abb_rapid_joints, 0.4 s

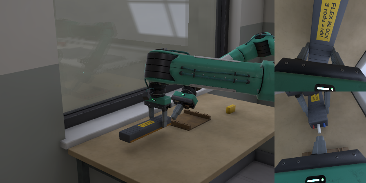R joints 91 20 -115 80 -30 29 -71, 653 76 58, 1 79 -62, 100 -1 0, 0. L joints 99 32 -113 87 99 -72 140, 656 187 61, 0 0 -100, 100 -2 0, 58. Torso joints 536. Base. Camera -266 1308 626, 65 -70 -28, -74 -67 -3
T_ROB_R: MoveAbsJ [91.4,19.7,-115.1,80.1,-29.8,29.1,-70.7], vmax, fine, tool0;
T_ROB_R: g_MoveTo 0.0;
T_ROB_L: MoveAbsJ [99.0,32.5,-113.2,86.7,98.7,-72.1,140.3], vmax, fine, tool0;
T_ROB_L: g_MoveTo 57.7;
Set_torso [536.4];
Set_base [0.0,0.0,0.0];

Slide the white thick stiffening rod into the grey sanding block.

T_ROB_R: MoveAbsJ [91.4,18.1,-115.1,79.3,-29.9,28.5,-69.9], vmax, fine, tool0;
T_ROB_L: MoveAbsJ [99.1,32.4,-113.3,86.7,98.6,-72.4,140.4], vmax, fine, tool0;
T_ROB_L: g_MoveTo 47.7;
